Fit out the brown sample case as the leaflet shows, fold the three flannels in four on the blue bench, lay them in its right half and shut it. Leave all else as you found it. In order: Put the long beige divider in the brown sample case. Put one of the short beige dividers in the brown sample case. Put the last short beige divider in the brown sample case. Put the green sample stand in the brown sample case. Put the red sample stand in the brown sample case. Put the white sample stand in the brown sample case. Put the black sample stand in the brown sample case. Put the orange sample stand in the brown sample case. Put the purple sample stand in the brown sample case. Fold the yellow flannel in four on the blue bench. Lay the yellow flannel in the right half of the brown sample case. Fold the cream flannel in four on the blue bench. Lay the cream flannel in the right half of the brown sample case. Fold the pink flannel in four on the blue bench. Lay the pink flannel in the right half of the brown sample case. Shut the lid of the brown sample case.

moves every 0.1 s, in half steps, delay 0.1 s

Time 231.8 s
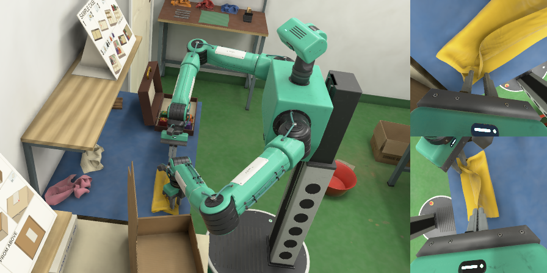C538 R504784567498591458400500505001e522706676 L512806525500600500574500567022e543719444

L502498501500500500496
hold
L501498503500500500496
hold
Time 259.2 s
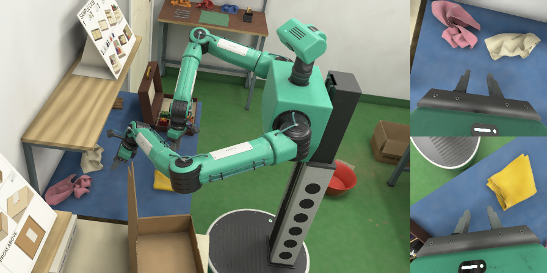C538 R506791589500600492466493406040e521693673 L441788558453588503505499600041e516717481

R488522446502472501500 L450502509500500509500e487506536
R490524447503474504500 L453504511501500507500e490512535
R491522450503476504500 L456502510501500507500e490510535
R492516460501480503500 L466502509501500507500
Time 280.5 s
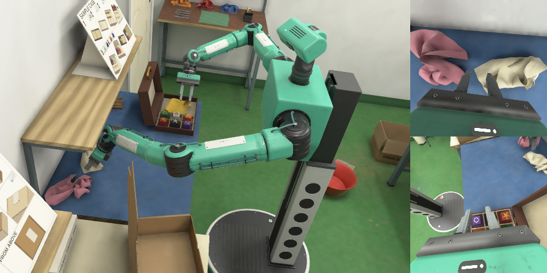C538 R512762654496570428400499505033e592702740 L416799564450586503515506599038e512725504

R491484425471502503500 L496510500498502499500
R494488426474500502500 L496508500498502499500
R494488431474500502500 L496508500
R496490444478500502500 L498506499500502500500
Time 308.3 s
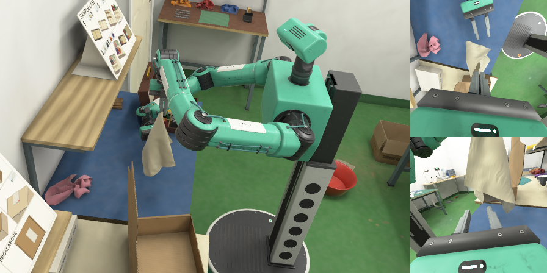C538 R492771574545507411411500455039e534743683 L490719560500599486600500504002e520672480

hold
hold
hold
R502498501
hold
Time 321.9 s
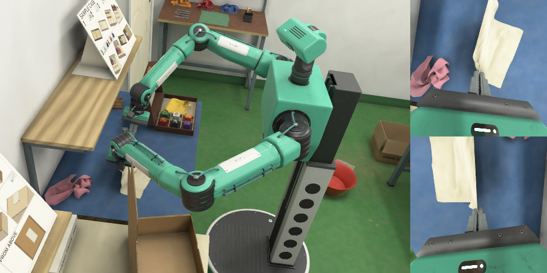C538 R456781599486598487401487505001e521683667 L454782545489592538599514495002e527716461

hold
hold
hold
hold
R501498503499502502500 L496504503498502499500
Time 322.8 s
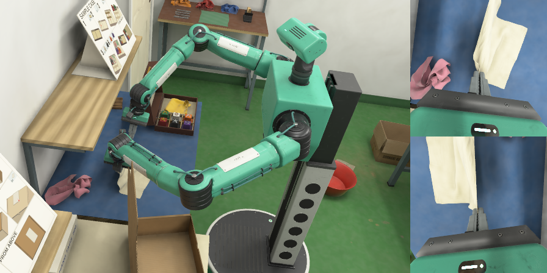C538 R456781599485598487401486508001e520683666 L451785546490592537599514492002e525718465

R496508498500514500500e496516491 L470536504496508500500
R496508500499514502500e494524494 L470534504495508502500
R496508500499512502500e496522498 L472532505495508502500
R497506501500508500500e496520495 L478526507495506502500
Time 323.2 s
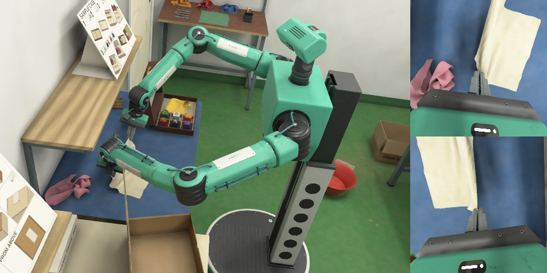C538 R454783598484598489403486518001e520686665 L444793547493593535598513486002e521722472

R500504500500506500500 L488516505495504502500
R507496499501506503500 L502502501495502504500
R515486497502504505500 L514490496499500506500
R523480494501504507500 L524480490501500507500
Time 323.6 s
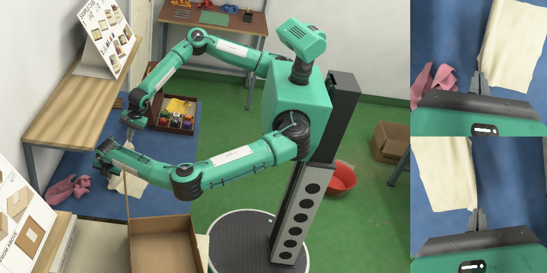C538 R454785597483598490404485523001e519687664 L441797548493594532597513482002e519723477

R530482491502506508500e504486505 L528478490498502508500
R533486490504508509500e502494508 L528484490497500510500e513484468
R534494491503508511500e503492504 L528490490498500512500
R533502493503504511500e501498503 L525496491498500512500
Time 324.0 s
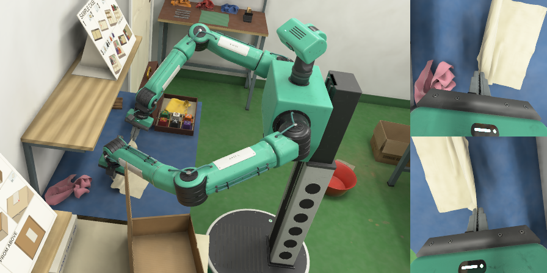C538 R460781595475597493406478527001e521681666 L446793545486594532596521482002e524720467

R534510491503502511500e499508502 L524502493499498511500
R534516491505502512500e497510496 L523508492501496512500
R534522491505502512500e495522497 L520510493501498512500
R534522491505502512500e495530502 L520510493499498511500
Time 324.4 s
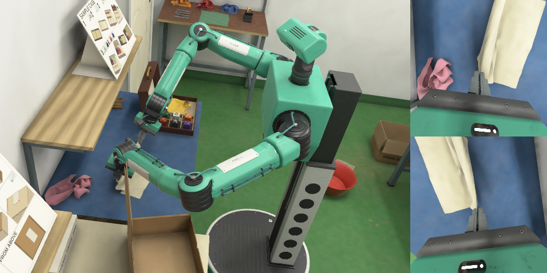C538 R466784594468595496409470528001e521681666 L451794544478593531594528483002e527720463

R533524493505502512500e494526494 L519510494499498511500
R531524494505502512500 L518512496499498511500
R529524493503502511500 L518512496501498512500
R529524493503502511500 L519514494501496512500
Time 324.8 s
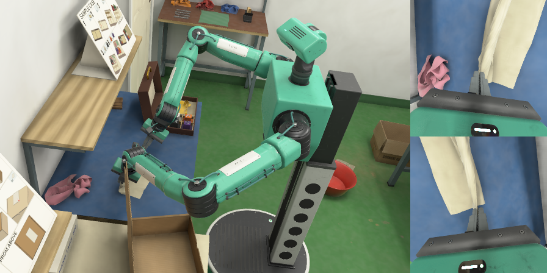C538 R473789592460591500412461528001e519686664 L454797542470591530592535484002e530720458

R529526493505500512500e493534487 L520514497500496509500
R529526493505500512500e494550499 L517512498500498509500
R528528495504502509500 L517512498499498511500
R525528495503502511500 L517512498499498511500
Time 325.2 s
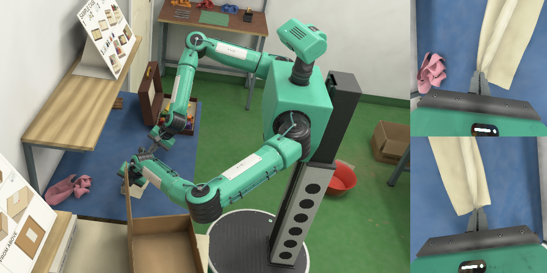C538 R479795590452588503416453527001e518692663 L458800541463588530590542486002e533722455

R526528494505500512500 L515514497499498511500
R524526493506500510500 L514510496499498511500
R522524493504502509500 L513508498498498508500
R517520498502502508500 L509504500499500506500
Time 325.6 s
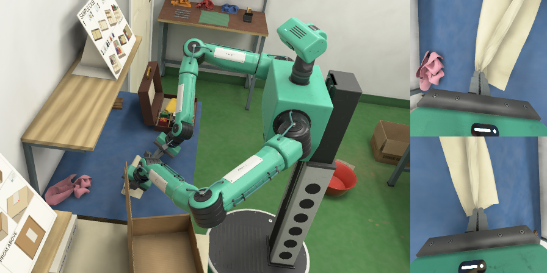C538 R484802588445583507420445526001e517700657 L461804540455585528586550487002e536725453

R512514499502500505500 L506502501500500504500
R509506500 L504502500
R504500500
L502498501499500502500
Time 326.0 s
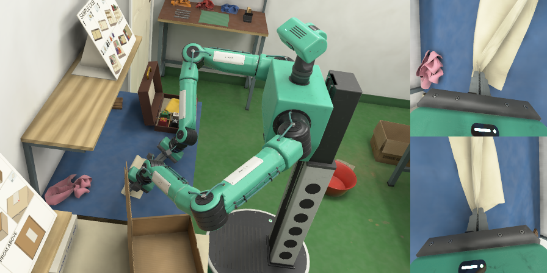C538 R486804587443581508422443526001e517702656 L462804540453584528585552487002e537726452

hold
hold
L504494502500500500522
L504492502
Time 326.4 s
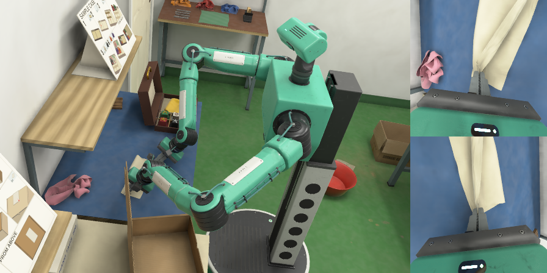C538 R486804587443582508422443526001e517702656 L462804540453583528584552487002e537726452

L506490501
L506490501
L506494501
hold
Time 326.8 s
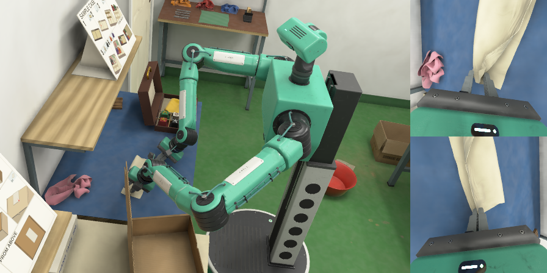C538 R486804587443582508422443526001e517702656 L463803540453583528584552487024e537726451

hold
hold
hold
hold
L506490497497500496500
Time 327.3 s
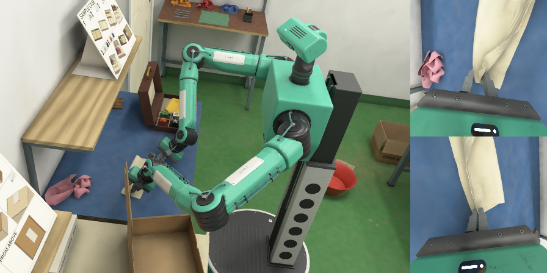C538 R486804587443582508422443526001e517702656 L463803540453584528584552487024e538726451

L511482492494500490500
L515476492491502486500
L517472493489504483500
L513472498485504481500
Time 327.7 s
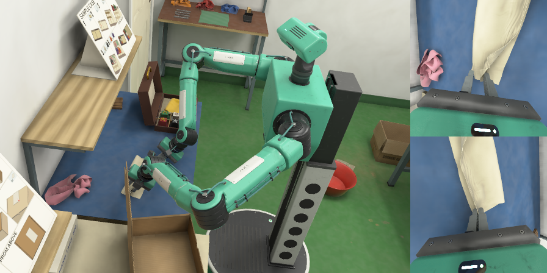C538 R486804587443582508422443526001e517702656 L465800538458587525587546485024e537722451

L508470502484502480500
L506472510484502480500e462468536
L504474518484502480500e461474543
L503476524483502482500e460482549
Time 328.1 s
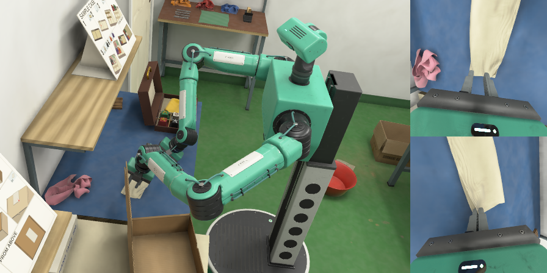C538 R486804587443582508422443526001e517702656 L467795538472595516593531479024e531716455

L499480527483500484500
L498486524487500486500
L496488520491500491500
L499494511496500495500
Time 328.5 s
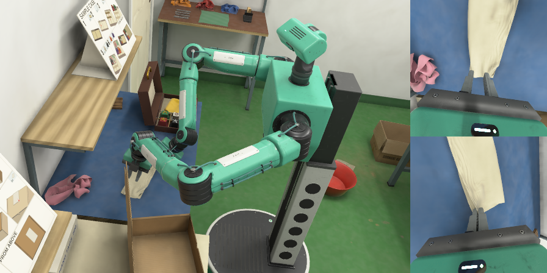C538 R486804587443582508422443526001e517702656 L466791543484599506595517475024e524713465

hold
hold
L507502495498506499500
L513508489497510496500
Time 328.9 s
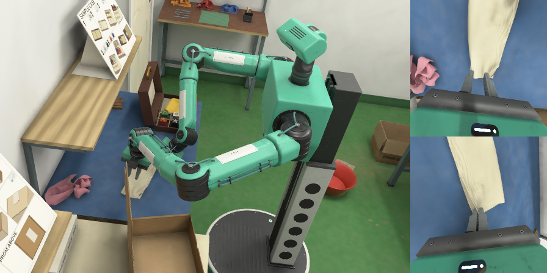C538 R486804587443582508422443526001e517702656 L466790545486599504596514475024e523712467

L518516483497514494500
L521520477498520492500
L522526476496524491500
L522528476496524491500
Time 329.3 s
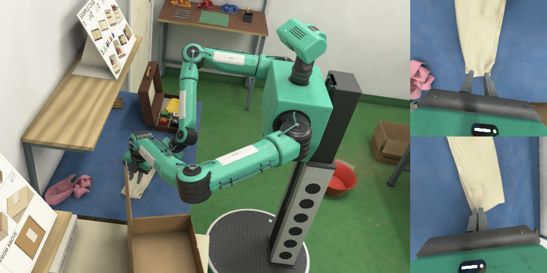C538 R486804587443582508422443526001e517702656 L469794541491600503593509464024e524713465

L518530480496520491500
L516530483495516493500
L513524489497512494500
L510516494497508496500
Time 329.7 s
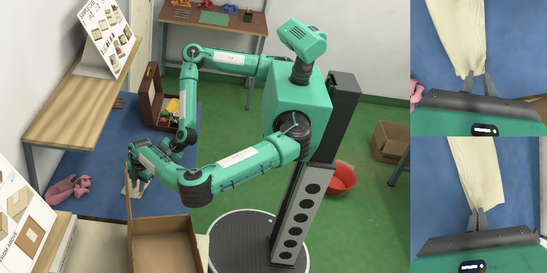C538 R486804587443582508422443526001e517702656 L473800536498600501587502450024e525716464

L505508498498504499500
hold
L502498501
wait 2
L502500501
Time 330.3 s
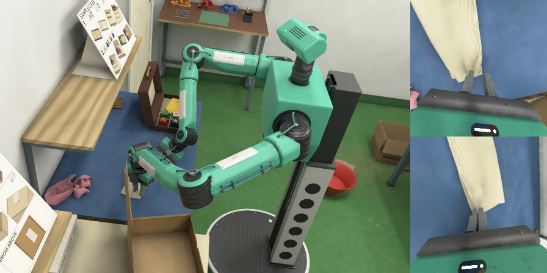C538 R486804587443582508422443526001e517702656 L474803535500600500585500447024e525717464

L502504501
L502508501
L504510502e496500507
L504510500
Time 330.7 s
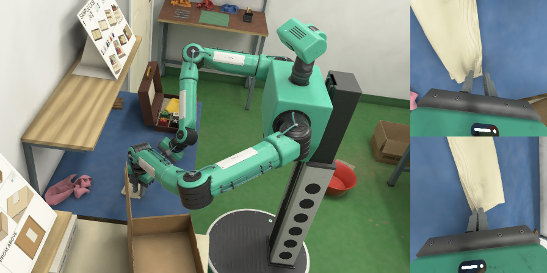C538 R486804587443582508422443526001e517702656 L474805535500600500585500447024e525718464

L503508499
L504508502
L502506501
L502502501
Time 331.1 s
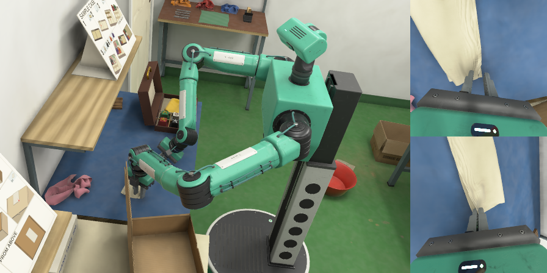C538 R486804587443582508422443526001e517702656 L474807535500600500585500447024e525718465

hold
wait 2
L502496501500500500495
hold
hold
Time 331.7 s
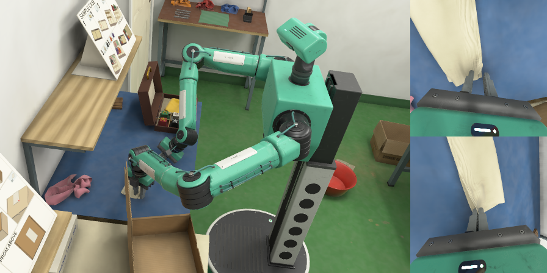C538 R486804587443582508422443526001e517702656 L474807535500600500585500447019e525718465

L502498501500500500495
hold
L504498502500500500496
hold
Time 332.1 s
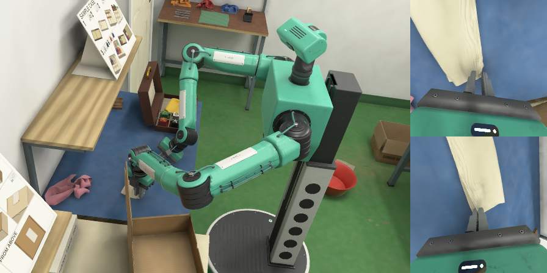C538 R486804587443582508422443526001e517702656 L474807535500600500585500447010e525718465

L502498501500500500497
hold
L501498503500500500497
hold
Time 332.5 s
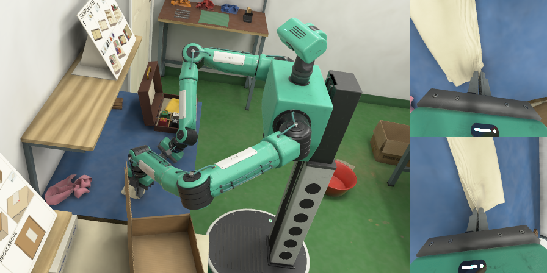C538 R486804587443582508422443526001e517702656 L474807535500600500585500447001e525718465

hold
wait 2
L502494501500498500505
L499490502500496500500
L496486503503492499500
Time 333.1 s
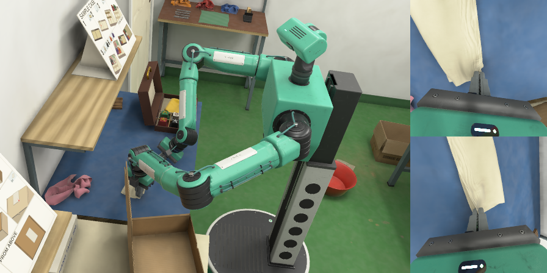C538 R486804587443582508422443526001e517702656 L474806535500600500586500448002e525718465

L495484504503490499500
L495482504503490499500
L495482504503490499500
L496484503501492498500
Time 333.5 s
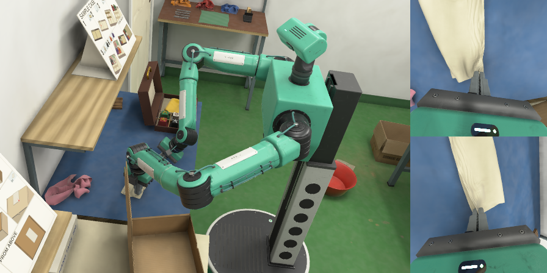C538 R486804587443582508422443526001e517702656 L472804535501600502589500454002e525717464

L497488501500494500500
hold
hold
hold
R498490504498500499500 L501492503504496505500
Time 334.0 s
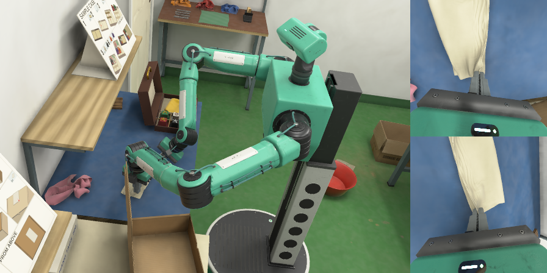C538 R486804587443582508422443526001e517702656 L472802535501600503590500457002e525717464

R493480505497500496500 L496486503509492509500
R488470505497500494500 L493480501513490514500
R486466504494498490500e504468518 L490474501515488519500
R483460507492498489500 L486468501517486523500
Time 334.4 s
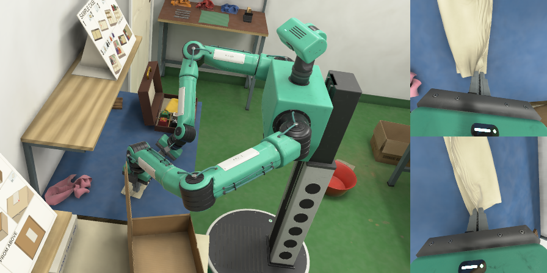C538 R484800588446584506420446527001e517697659 L470799535493599510592510463002e529716459

R482456508493498487500 L482464504521484525500
R480454507493498487500 L481462506521484525500
R480454507492498489500 L481460506519484524500
R480452507495498493500 L481458506516488520500
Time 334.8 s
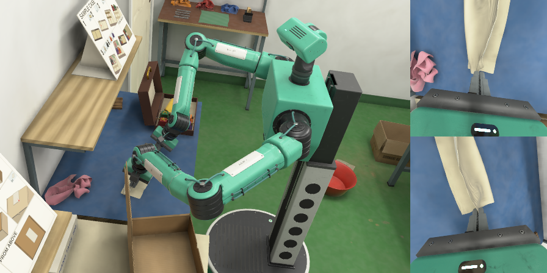C538 R480792589453588501416454528001e519692664 L466793536476595520592529475002e534716453

R480450507497500496500 L480454507512492516500e508490489
R478446507499500502500 L480446507506494510500e496478500
R479442509500500504500e507466504 L480442507502498505500e492478502
R479442509502502505500 L480442507500500504500
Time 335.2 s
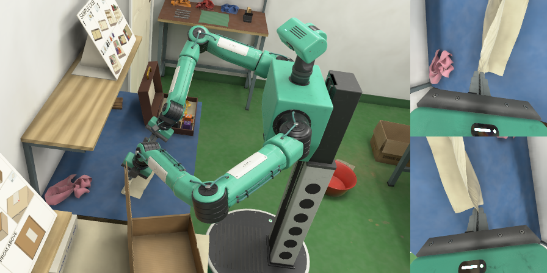C538 R475782590455590499414458528001e521685668 L462783537463589526590542485002e536713450

R478446507502502505500 L477446508502500505500
R477462508502500505500 L475458509502498505500
R473474508502500505500 L471472512502498505500
R469494511 L468494512
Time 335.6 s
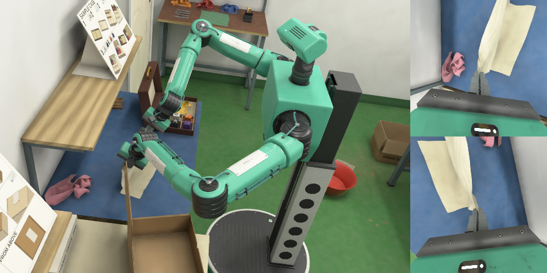C538 R469771592452588500416454528001e522678669 L456772539460587527588545486002e534710451

R467512512 L465510511
R464528512 L462526511499500502500
R462534511 L462534511
R464536512 L464536512
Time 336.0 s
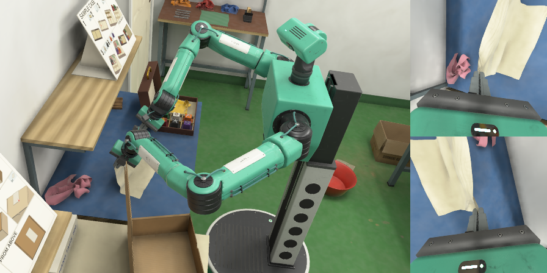C538 R462773593451587501416453528001e521681669 L449774540459587527588546486002e531712455

R466534513500500500500 L465534511500500500500
R467534512498500499500e493528487 L467534512499500497500e477514538
R469534511499500497500 L469532511e477514538
R472532510499500497500 L472532510498500499500e481516535
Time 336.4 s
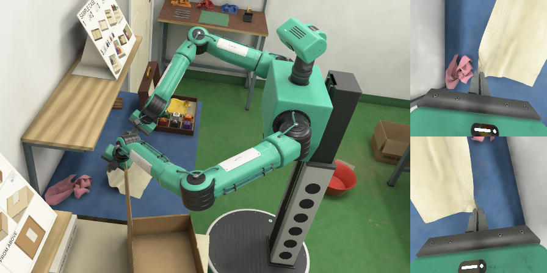C538 R453782596452588500416454529001e519689666 L439784543460588527588545486002e525716464

R476530510 L476530507499500497500
R480524507498500499500 L481524506
R488518505 L488516505
R496508503 L495508504
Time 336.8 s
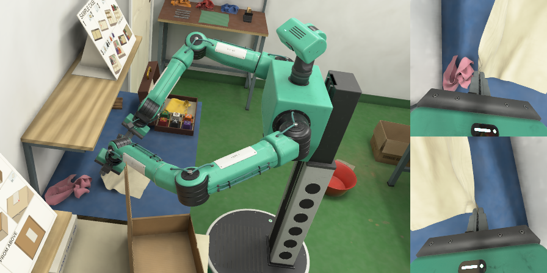C538 R448789597454589500415456529001e519694665 L434790544462588526589543485002e523719469

hold
hold
hold
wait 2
R506490501501498498500 L507490499497500501500
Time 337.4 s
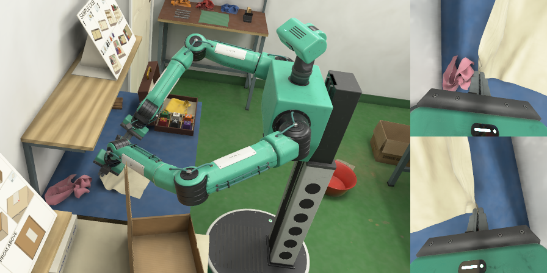C538 R447790597454589500415456529001e519694665 L434791544461588526589543485002e522719469

R512482499 L515482497
R518476496 L522474493495500502500
R525474495502500501500 L527472492494500503500
R530474496504498500500 L530474491492498502500
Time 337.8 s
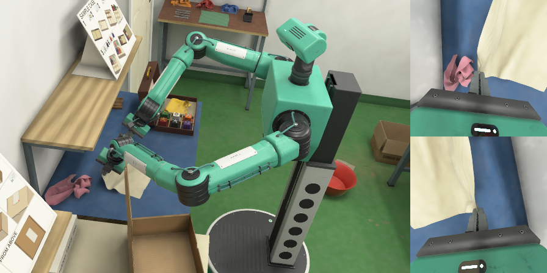C538 R450786597454589500415456528001e519692666 L437787543460589524588544484002e523717467

R532480495504498500500 L533480490492498502500
R533488493 L534486491494500503500
R536496492502500501500 L537494490495500504500
R539502491501500503500 L539502491498500504500e513496480
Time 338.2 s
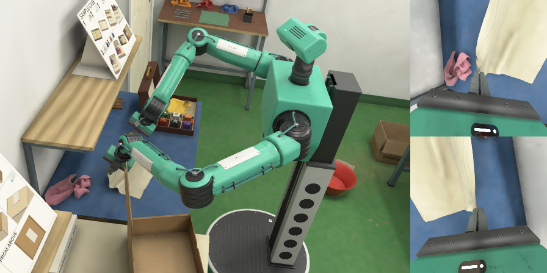C538 R457783595454589501415455526001e520688666 L443784541458589519587545482002e526714462

R540508492501500503500 L541508491501498503500
R540512492503500504500 L540510492503500504500
R539514491503500504500 L539514491500500504500
R536516492500500504500e497504489 L536516492500500504500
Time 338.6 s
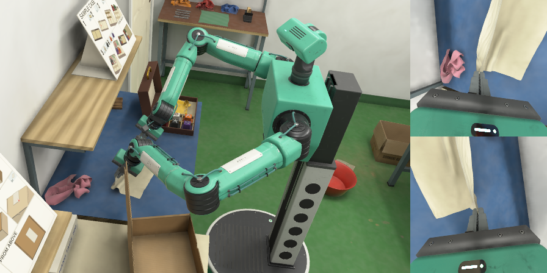C538 R465785593452587503416453525001e520688666 L452786539456587519586548483002e530714457

R535518494500500504500e497506489 L533520493
R533522493 L532522495501500503500
R532526495501500503500 L532524495502500505500
R531526494502500505500 L531526494
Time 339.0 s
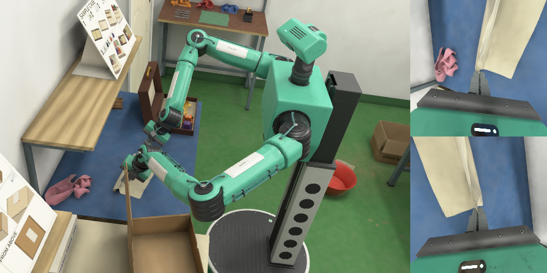C538 R472790592449586503417450525001e519689664 L458791537453586519585550483002e534717453

R531526494 L531526494501498503500
R531526494500500504500 L531524494502498505500
R530526496500502504500 L530526496
R530526496502502505500 L530526496502500505500
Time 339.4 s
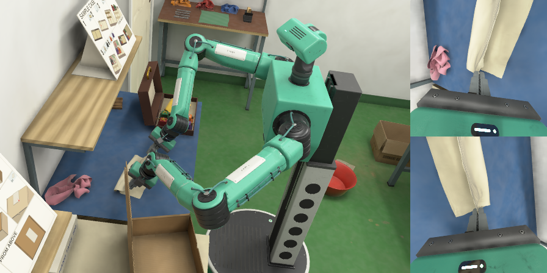C538 R479796590446584504419447525001e518695662 L466797535450584520583553484002e539722449

R530526496502500505500 L528526495
R528526495 L528524495500500504500
R525522495501500503500 L525522495500500504500
R522518498501500503500 L520518497e506508497
